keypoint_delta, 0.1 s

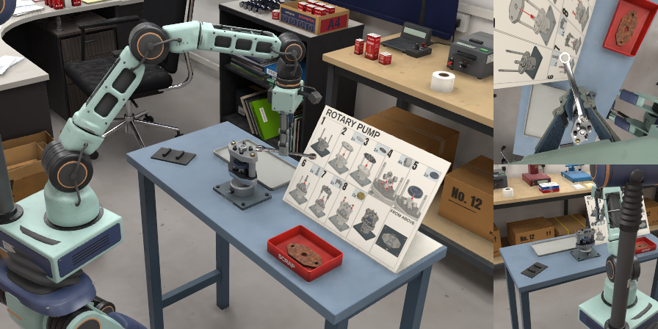R 118 792 1510, 0 100 0, -32 0 -95, 13. Base. Camera 981, 1 49 87, 100 -2 0

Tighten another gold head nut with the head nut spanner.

R500500500495499488504499513
